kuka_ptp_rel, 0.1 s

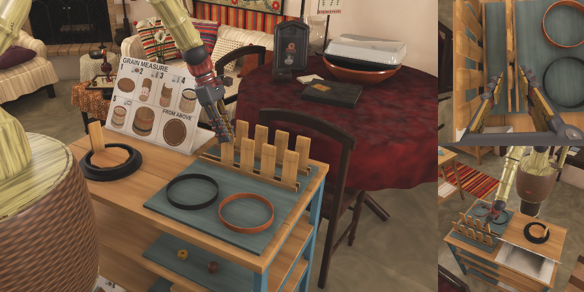R joints 5 44 26 75 -40 39 -63, 687 -164 141, 1 -41 -91, -100 -2 0, 32. Torso joints 405. Base. Camera -274 -741 766, 72 46 -51, 53 -85 -1

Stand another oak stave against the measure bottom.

PTP_REL {A1 0.01, A2 0.05, A3 0.00, A4 -0.05, A5 -0.01, A6 -0.01, A7 0.00}
GRIP(19.7)
